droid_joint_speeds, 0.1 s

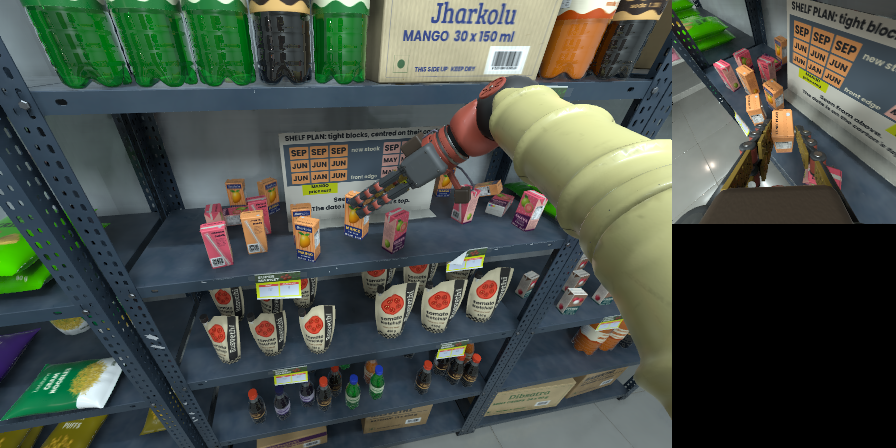R joints 18 -12 12 85 43 78 -71, 545 26 142, 47 55 -69, 76 -65 0, 35. Torso joints 37. Base. Head -10 32. Camera 62 175 400, 83 -15 -53, -17 -98 0

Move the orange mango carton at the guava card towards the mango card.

[0.02, 0.08, 0.07, 0.02, 0.14, 0.12, -0.41, 1.00, 0.000, 0.000, 0.000, 0.00, 0.00, 0.00]
